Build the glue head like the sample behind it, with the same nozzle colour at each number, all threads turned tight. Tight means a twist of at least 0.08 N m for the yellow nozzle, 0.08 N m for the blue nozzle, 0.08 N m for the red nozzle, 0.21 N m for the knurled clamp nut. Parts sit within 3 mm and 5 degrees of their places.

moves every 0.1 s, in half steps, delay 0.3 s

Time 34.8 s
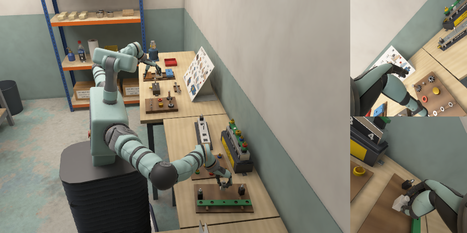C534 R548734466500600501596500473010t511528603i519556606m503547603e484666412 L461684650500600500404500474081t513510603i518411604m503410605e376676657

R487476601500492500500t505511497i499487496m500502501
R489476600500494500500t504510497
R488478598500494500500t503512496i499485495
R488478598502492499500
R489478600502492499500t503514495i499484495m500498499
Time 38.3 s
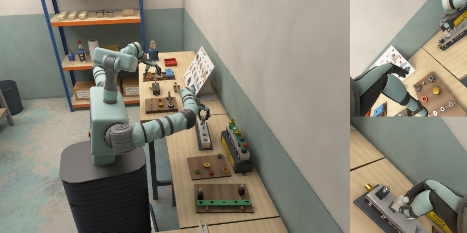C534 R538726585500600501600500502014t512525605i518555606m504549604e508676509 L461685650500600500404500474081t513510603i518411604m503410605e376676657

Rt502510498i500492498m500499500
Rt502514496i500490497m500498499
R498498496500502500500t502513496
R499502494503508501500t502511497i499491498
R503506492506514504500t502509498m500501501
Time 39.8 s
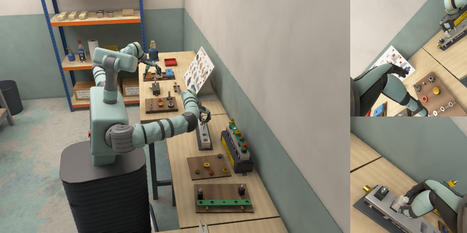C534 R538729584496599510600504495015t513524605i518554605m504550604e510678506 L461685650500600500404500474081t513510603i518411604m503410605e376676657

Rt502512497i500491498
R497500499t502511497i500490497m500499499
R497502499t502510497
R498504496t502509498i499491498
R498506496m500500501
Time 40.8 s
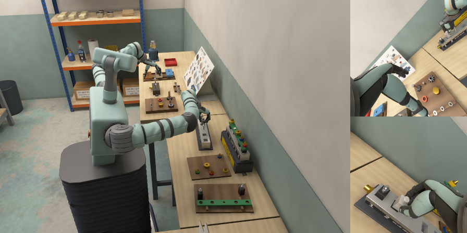C534 R538730585496599510600504496014t512525605i518555606m504549605e510679506 L461685650500600500404500474081t513510603i518411604m503410605e376676657

hold
hold
R498496496500498500500
R498494496
R499494498501498502500
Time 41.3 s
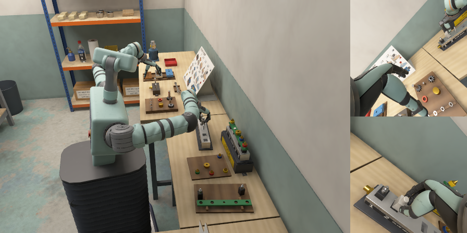C534 R538730585496599510600504495014t512525605i518554606m504549604e510678507 L461685650500600500404500474081t513510603i518411604m503410605e376676657

R496494497
R496496497500500500500
R496498497
Rt503511497i499490497
R498500496
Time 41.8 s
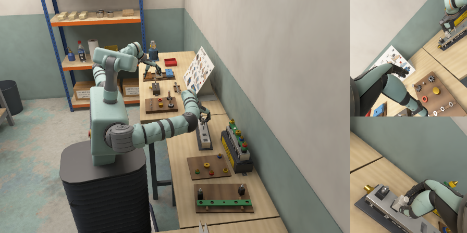C534 R538729585495599510600505496014t512525605i518554606m504549604e510678506 L461685650500600500404500474081t513510603i518411604m503410605e376676657

R498500496
R499500498
R499502498
R498504496
R498508496
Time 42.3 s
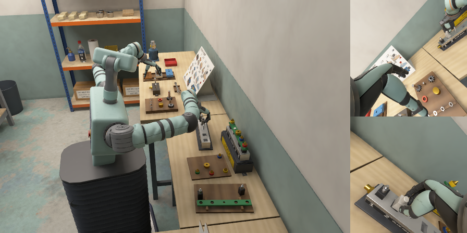C534 R538730585496599509600505496014t513525605i518555606m504549604e510678506 L461685650500600500404500474081t513510603i518411604m503410605e376676657

R499496498t502512497i499489497m500499500
Rt501512497
hold
R498498496
hold
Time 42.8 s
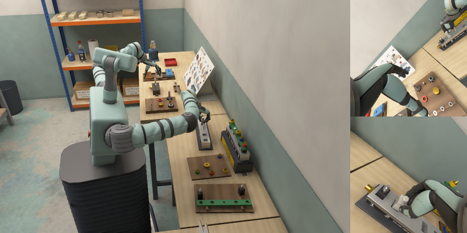C534 R538730585496599509600505496013t513526605i518555606m504548604e510679506 L461685650500600500404500474081t513510603i518411604m503410605e376676657

hold
R498492496t502510497i499490497m500501500
R498486496t502508498i499492498m500502501
R498482496t502506499
R496482497i500493498
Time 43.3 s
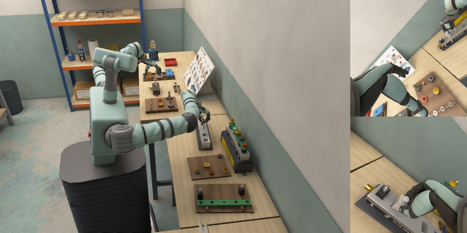C534 R538730585496599509600505496013t513526605i518555606m504548604e510679506 L461685650500600500404500474081t513510603i518411604m503410605e376676657

R497486499t501506499
R499490498t501505498i500494498m500501500
Rt500505499i499495499
Rt500504499i499496499
Rt501508498i499494498
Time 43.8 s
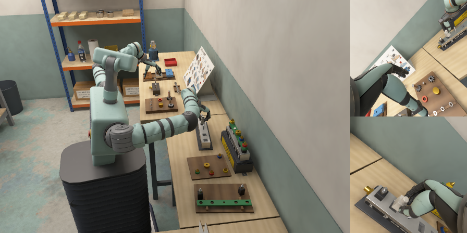C534 R538727585496599509600505496015t513524605i518554606m504550605e510677506 L461685650500600500404500474081t513510603i518411604m503410605e376676657

Rt502512497i500491497m500498499
hold
Rt502513496i500490497
R499498498i499489497
R497502499500504500500t502511497i499490497
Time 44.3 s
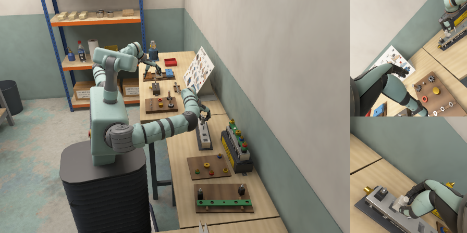C534 R538726585496599509600505496014t512525605i518555606m504550604e510677506 L461685650500600500404500474081t513510603i518411604m503410605e376676657

R498506501500508500500
R498506501
R497506499
R498504496t502509497
R498500496t502509498
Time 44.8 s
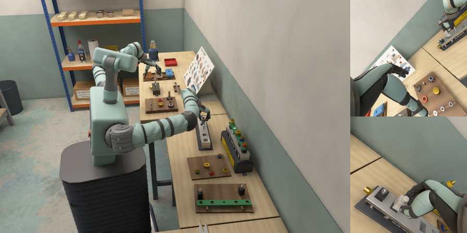C534 R538728585496599509600505493013t512526604i518555606m504549604e509677507 L461685650500600500404500474081t513510603i518411604m503410605e376676657

hold
Rt503510497
hold
Rt503510497
hold
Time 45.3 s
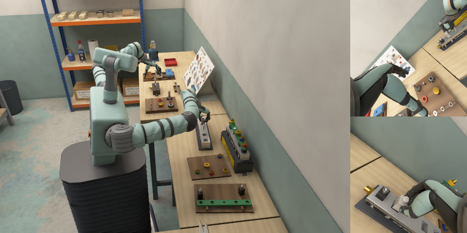C534 R538729585496599509600505493014t512526605i518555606m504549604e509678508 L461685650500600500404500474081t513510603i518411604m503410605e376676657

Rt502511497i499489497
Rt502512497
R499498498
R502500499
R500502500
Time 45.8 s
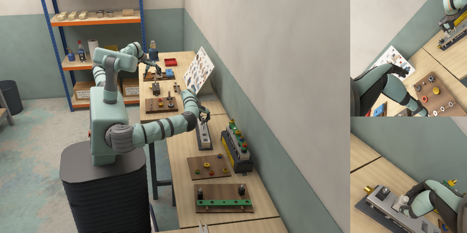C534 R538729585496599509600505493014t513526604i518555606m504549604e509678508 L461685650500600500404500474081t513510603i518411604m503410605e376676657

R499502498t502509497i500490497
R498504496t502508498
R499506498t502507498i500491497m500501500
R499498498t503510497i499491497
R499496498500500500500t503513496i499491497m500499500
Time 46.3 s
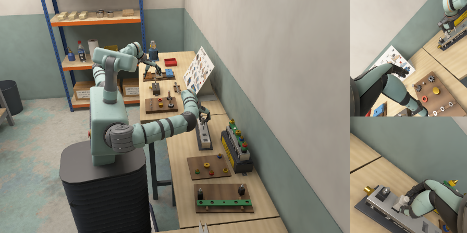C534 R538730585496599510600505493013t512526604i518555606m504549604e509679508 L461685650500600500404500474081t513510603i518411604m503410605e376676657

Rm500499500
Rt503513497
Rt503512497i500490497
hold
Rt503513496i499489497
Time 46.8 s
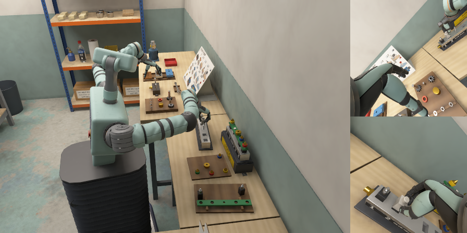C534 R538730585496599510600505493014t512525604i518554605m504548604e509679508 L461685650500600500404500474081t513510603i518411604m503410605e376676657

R498496496t503515496i499488497m500499500
R496494497500502500500
R496494497t503514496
R496496495t502510497i499488496
Rt502507498i499490497m500502501
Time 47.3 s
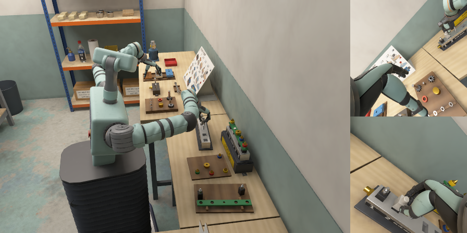C534 R538730585496599509600505492013t513526604i518555606m504548604e509678508 L461685650500600500404500474081t513510603i518411604m503410605e376676657

Rt502505499i499492498
R499498498t502505499i499493498m500503501
R497500499t502505499
R496502497t501505499i500494498
R498502496t501506498i500493498
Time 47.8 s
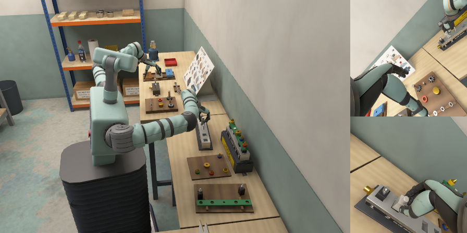C534 R538729585496599509600505492014t513525605i518555606m504549604e509678508 L461685650500600500404500474081t513510603i518411604m503410605e376676657

R499502498t501508498i500493498m500499500
R499504498t502511497i500492498
R498504496t502514496i499489497m500497499
R498506496t502515496
R498508496t502513496
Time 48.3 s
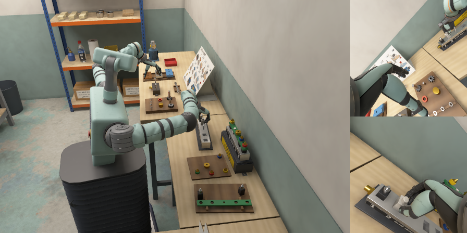C534 R538731585496599509600505492015t513524605i518554605m504550605e509679508 L461685650500600500404500474081t513510603i518411604m503410605e376676657

R498508496t502511497i500489497
R499506498t502509498i500491497m500501500
Rt501507498
Ri500492498m500502501
Rt502508498
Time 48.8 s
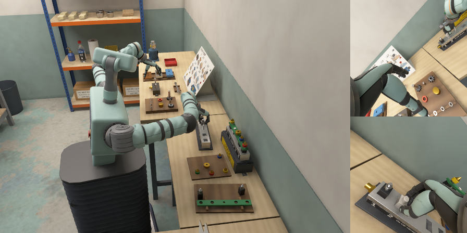C534 R538733585496599509600505492013t513526605i518555606m504548604e509681508 L461685650500600500404500474081t513510603i518411604m503410605e376676657

Rt502511497i499491498
Rt501507499i499495499m500499500
Rt500501500i500499500m500499500
R499496498502498499500t500499500i500501500m500500499
Rt500499500i500502500m500502500
R498488492499500498500t500498500i500502500m500503500
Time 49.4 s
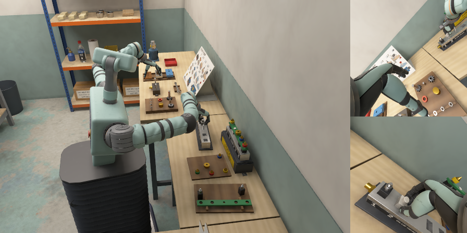C534 R538734585496599509600504492015t512524605i517554606m504549605e509681508 L461685650500600500404500474081t513510603i518411604m503410605e376676657

R500474480495500498500t501498499i500503499m500504500
R503468459492498497500t501493499i500507499m500510500
R505470425492496497500t501494500i500505500m500510501
R509476401492494497500t500496500
R511484391492492497500i500501500
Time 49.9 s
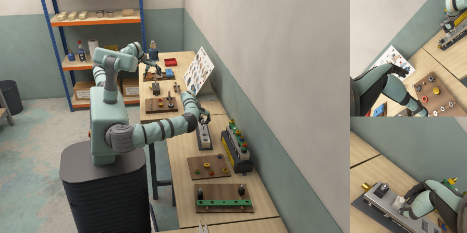C534 R538730582498600507600503493021t512521605i518557605m504552604e510679507 L461685650500600500404500474081t513510603i518411604m503410605e376676657

R510490389493492499500m500502500
R510492389494492501500m500501500
R512492388496492500500
R512492388498492501500
R514492388500492500500
